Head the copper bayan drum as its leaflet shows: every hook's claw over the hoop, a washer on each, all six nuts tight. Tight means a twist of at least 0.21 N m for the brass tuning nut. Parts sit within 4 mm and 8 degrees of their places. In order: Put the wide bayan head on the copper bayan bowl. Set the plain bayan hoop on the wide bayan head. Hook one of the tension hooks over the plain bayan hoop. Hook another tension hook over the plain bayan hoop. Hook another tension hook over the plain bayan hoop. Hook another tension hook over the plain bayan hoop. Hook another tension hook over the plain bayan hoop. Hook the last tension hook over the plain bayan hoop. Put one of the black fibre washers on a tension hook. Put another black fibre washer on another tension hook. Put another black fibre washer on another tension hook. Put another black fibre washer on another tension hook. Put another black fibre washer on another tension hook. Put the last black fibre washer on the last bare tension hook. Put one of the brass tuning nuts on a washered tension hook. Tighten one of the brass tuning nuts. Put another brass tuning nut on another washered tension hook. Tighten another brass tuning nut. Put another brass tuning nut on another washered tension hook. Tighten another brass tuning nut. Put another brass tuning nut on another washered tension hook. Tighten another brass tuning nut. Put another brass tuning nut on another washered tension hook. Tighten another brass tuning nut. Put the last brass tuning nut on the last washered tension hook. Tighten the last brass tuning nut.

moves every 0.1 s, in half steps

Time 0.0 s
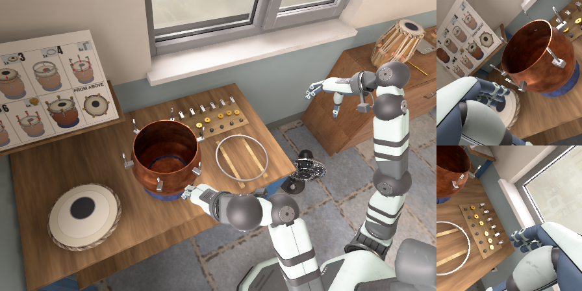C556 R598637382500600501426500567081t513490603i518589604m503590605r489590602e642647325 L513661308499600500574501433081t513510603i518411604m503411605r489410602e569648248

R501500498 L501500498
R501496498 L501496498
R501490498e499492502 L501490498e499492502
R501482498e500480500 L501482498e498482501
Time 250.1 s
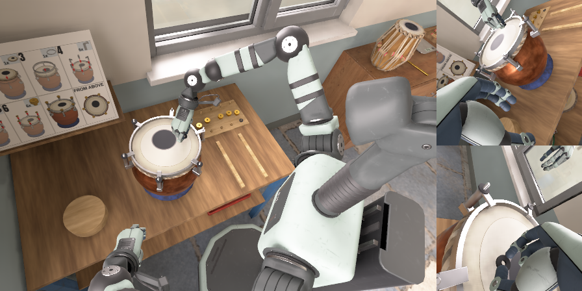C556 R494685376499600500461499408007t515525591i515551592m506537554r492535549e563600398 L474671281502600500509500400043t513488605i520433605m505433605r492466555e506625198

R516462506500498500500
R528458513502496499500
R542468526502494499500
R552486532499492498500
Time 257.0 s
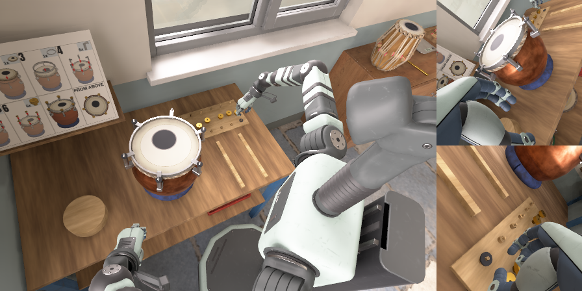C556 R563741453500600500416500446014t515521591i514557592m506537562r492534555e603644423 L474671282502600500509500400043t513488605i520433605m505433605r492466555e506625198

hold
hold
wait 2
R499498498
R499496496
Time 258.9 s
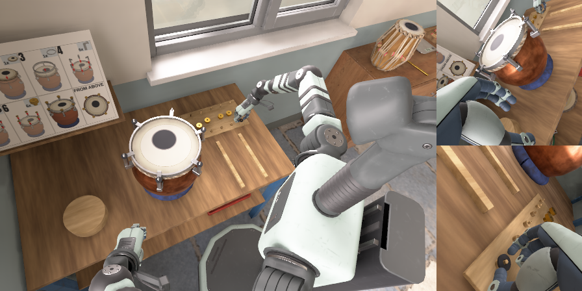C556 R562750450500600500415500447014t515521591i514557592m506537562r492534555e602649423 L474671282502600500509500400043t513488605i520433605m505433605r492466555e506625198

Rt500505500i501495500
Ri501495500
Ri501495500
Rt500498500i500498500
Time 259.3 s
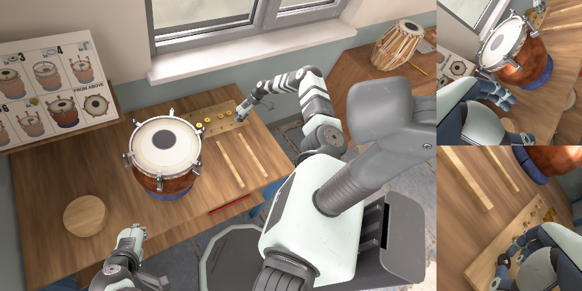C556 R562749451500600500415500447008t515525591i515553592m506537562r492534555e602649423 L474671282502600500509500400043t513488605i520433605m505433605r492466555e506625198

Rt500500499i500497499
Rt500502498i500496497m500500497r500500498
Ri500497498
Rt501505499i501496499r500500497
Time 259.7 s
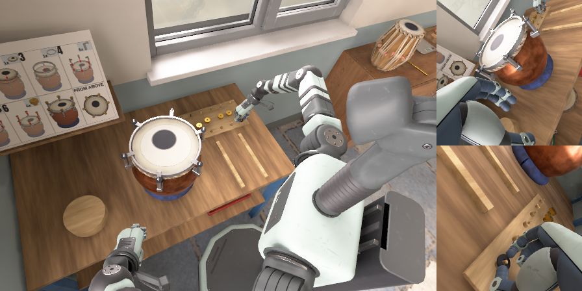C556 R562749450500600500415500447007t515525590i515552591m506537560r492534553e602649423 L474671282502600500509500400043t513488605i520433605m505433605r492466555e506625198

Rt500504499m500500497
Rr500500498
R501496498m500500497r500500498
R501484498i500496498m500500497r500500498
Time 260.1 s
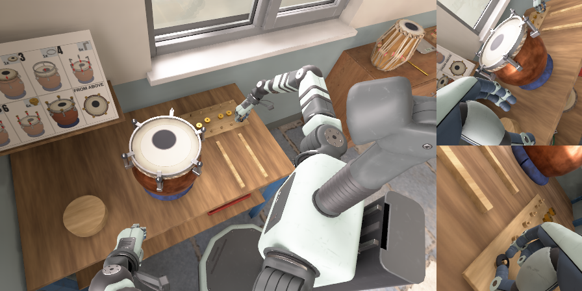C556 R562749450500600500415500447007t514525590i515551592m506537557r492534551e602649423 L474671282502600500509500400043t513488605i520433605m505433605r492466555e506625198

R499468498
R495454495t501505499i501495498r500501498
R487448491500498500500
R475446484500496500500e501456498
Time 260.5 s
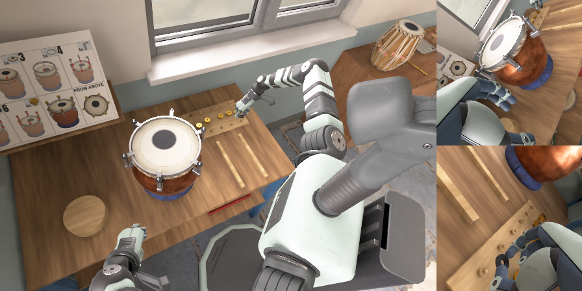C556 R560739449500600500416500446007t515525591i515551592m506537555r492535549e603641423 L474671282502600500509500400043t513488605i520433605m505433605r492466555e506625198

R465446478500496500500e497456497
R451440469500494500500e486448493
R437430463499494498500e477444491
R425420458499494498500
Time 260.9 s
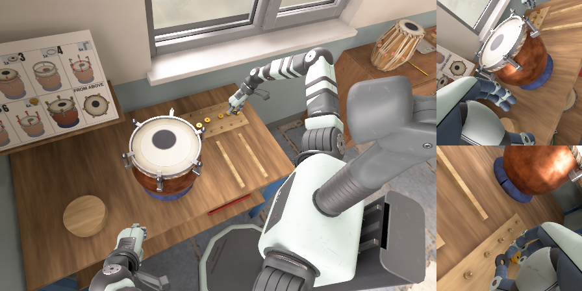C556 R547726443500600500418500443007t515525591i515551592m506537555r492535549e601630422 L474671282502600500509500400043t513488605i520433605m505433605r492466555e506625198

R421416452500492500500
R419414451500490500500
R418412453500492500500
R418412453500492500500
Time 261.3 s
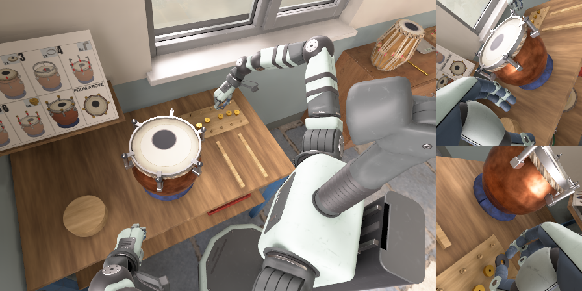C556 R529707433500600500421500438007t515525591i515551592m506537555r492535549e594617418 L474671282502600500509500400043t513488605i520433605m505433605r492466555e506625198

R419412451500492500500
R417412451500492500500
R418414453498492501500
R420416453498492501500
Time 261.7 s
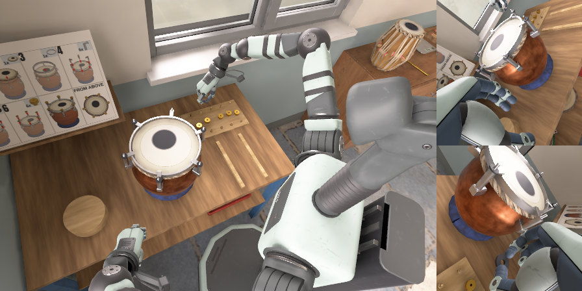C556 R511688423501600500425500433007t515525591i515551592m506537555r492535549e585608412 L474671281502600500509500400043t513488605i520433605m505433605r492466555e506625198

R420418453501492502500
R418424453501492502500
R418438453500492500500
R422462456500494500500
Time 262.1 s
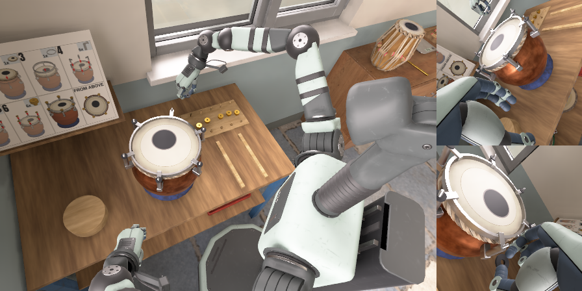C556 R492674412501600500430501429007t515525591i515551592m506537555r492535549e574604406 L474671281502600500509500400043t513488605i520433605m505433605r492466555e506625198

R430486460500494500500
R444510469
R459524476499496502500
R476528486
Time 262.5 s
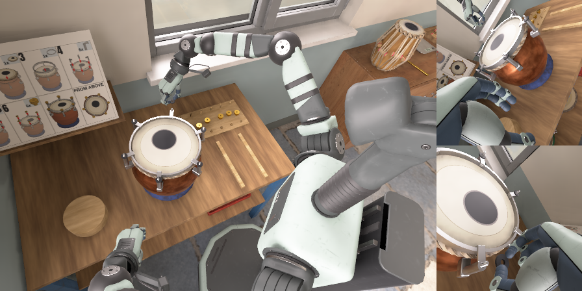C556 R480677406501600500432500427007t515525591i515551592m506537555r492535549e562608403 L474671281502600500509500400043t513488605i520433605m505433605r492466555e506625198

R490524494
R499514496
R501504498
hold
hold
